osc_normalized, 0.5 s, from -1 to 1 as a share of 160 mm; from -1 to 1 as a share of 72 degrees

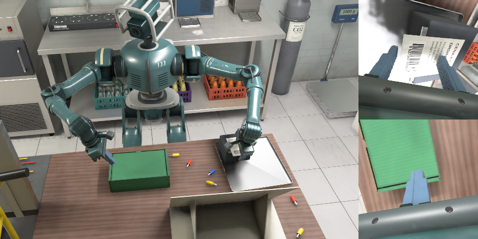R 553 -154 148, -1 43 -90, 100 4 0, 0. L 462 389 81, -41 -5 -91, -91 -10 41, 67. Base. Camera 1486 67 1132, -77 4 -64, 6 100 0

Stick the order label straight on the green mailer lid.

[0.000, 0.000, 0.000, 0.000, 0.000, 0.000, 1.00, -0.039, -0.003, 0.138, 0.005, 0.000, 0.001, 0.47, 0.000, 0.000, 0.000]
